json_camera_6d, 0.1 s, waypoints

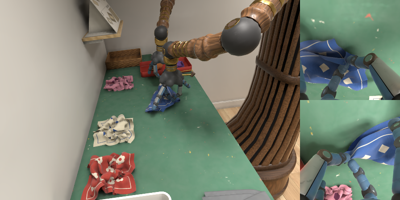R 76 -152 1315, 4 85 52, -72 39 -58, 0, tips 0 -13 176, 116 0 177, 0 6 172, -116 0 177. L 127 -5 1117, 10 84 53, 68 33 -65, 0, tips 0 3 175, 145 0 158, 0 -16 176, -146 0 158. Base. Camera 644, -10 -84 -52
{"right": {"position": [0.076, -0.152, 1.315], "rotation": [0.694, 0.356, -0.626, -0.719, 0.387, -0.577], "gripper": 0.000, "thumb": [0.000, -0.013, 0.176], "index": [0.116, 0.000, 0.177], "middle": [0.000, 0.006, 0.172], "ring": [-0.116, 0.000, 0.177]}, "left": {"position": [0.127, -0.005, 1.117], "rotation": [0.723, -0.425, 0.545, 0.684, 0.331, -0.650], "gripper": 0.000, "thumb": [0.000, 0.003, 0.175], "index": [0.145, 0.000, 0.158], "middle": [0.000, -0.016, 0.176], "ring": [-0.146, 0.000, 0.158]}, "base": [0.000, 0.000, 0.000]}

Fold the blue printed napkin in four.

{"right": {"position": [0.075, -0.151, 1.316], "rotation": [0.694, 0.357, -0.626, -0.719, 0.387, -0.577], "gripper": 0.000, "thumb": [0.000, 0.000, 0.167], "index": [0.116, 0.000, 0.177], "middle": [0.000, -0.009, 0.162], "ring": [-0.116, 0.000, 0.177]}, "left": {"position": [0.126, -0.012, 1.113], "rotation": [0.723, -0.425, 0.544, 0.685, 0.340, -0.644], "gripper": 0.001, "thumb": [0.000, 0.001, 0.173], "index": [0.146, 0.000, 0.158], "middle": [0.000, -0.007, 0.171], "ring": [-0.146, 0.000, 0.157]}, "base": [0.000, 0.000, -0.001]}
